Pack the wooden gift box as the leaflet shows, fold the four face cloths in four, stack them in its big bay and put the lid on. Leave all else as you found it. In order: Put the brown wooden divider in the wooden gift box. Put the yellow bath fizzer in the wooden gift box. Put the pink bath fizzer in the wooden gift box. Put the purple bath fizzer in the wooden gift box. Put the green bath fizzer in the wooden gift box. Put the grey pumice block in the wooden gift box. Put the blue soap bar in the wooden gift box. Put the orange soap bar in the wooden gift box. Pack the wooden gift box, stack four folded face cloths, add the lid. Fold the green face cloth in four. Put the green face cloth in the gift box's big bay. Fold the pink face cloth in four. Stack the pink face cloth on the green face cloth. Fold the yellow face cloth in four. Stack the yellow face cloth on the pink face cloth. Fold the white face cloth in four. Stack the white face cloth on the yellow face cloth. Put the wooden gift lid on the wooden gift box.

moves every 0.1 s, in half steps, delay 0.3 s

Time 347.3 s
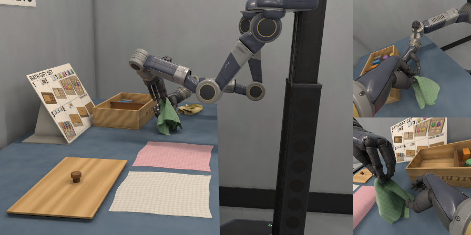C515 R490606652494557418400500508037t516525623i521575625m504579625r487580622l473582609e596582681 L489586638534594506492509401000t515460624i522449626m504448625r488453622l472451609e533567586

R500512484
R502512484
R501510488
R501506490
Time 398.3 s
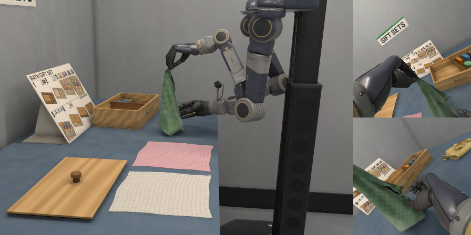C515 R506600643408528472470500595022t515528624i521565625m504566625r488566622l472568609e622574675 L496549631448584515585553493000t514457624i522452625m506450625r487453622l472451609e571583582

R486506497
R486506498
R488506499
R490504498
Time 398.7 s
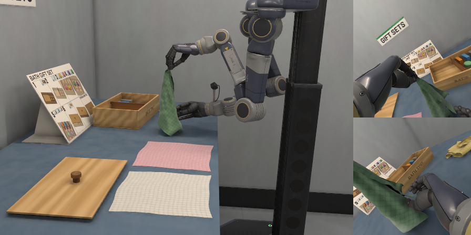C515 R502601642408528472470499595022t515528624i521565625m504566625r488566622l472568609e618577675 L496549631448584515585553493000t514457624i522452625m506450625r487453622l472451609e571583582

R492504498
hold
R500502500
hold
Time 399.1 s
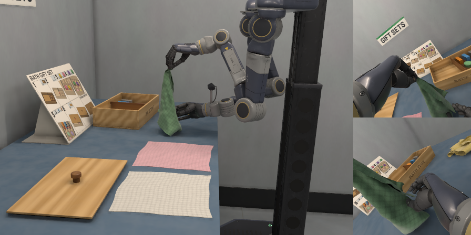C515 R499602642408528472470499595022t515528624i521565625m504566625r488566622l472568609e615578675 L496549631448584515585553493000t514457624i522452625m506450625r487453622l472451609e571583582

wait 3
R498502500t500502500i500499500r500495500l500495500
R496502501t501513497i500494498m500497499
R491504502t500503500i500499500m500499500
R489504501t501512496i500494498m500497499r500498500l500498500
